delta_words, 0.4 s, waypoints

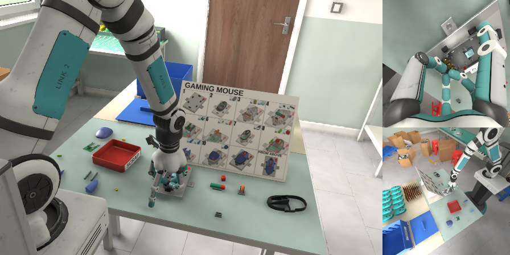R -29 629 723, 2 100 8, 98 0 -20, 9, tips 0 -12 132, 90 -29 145, 7 10 132, -8 10 133, -89 -29 145. Base. Camera 659, 3 50 87, 100 -7 0

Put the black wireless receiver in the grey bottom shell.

R right 2 down 1 away 1 close 9t500508495i500500500m494494494r506493494l500500500 B500500500
